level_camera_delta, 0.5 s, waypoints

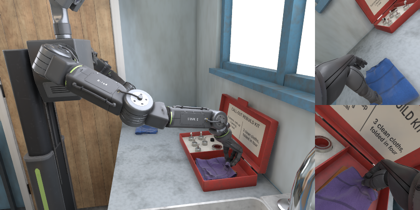R 260 462 728, -16 99 -1, 98 16 9, 0, tips 15 36 105, 18 47 107, 4 42 106, -11 39 102, -23 39 92. L -93 432 1200, 0 100 0, -99 0 -10, 81, tips 12 11 103, 18 -89 104, 3 -89 105, -11 -90 102, -23 -87 86. Base. Camera 514, -1 28 96, 100 5 0

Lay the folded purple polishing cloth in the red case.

R506504501500500498500t502528485i498479491m500491495r500500500l500501500 L500500500t500500500i500500500m500500500r500500500l500499500 B500500500
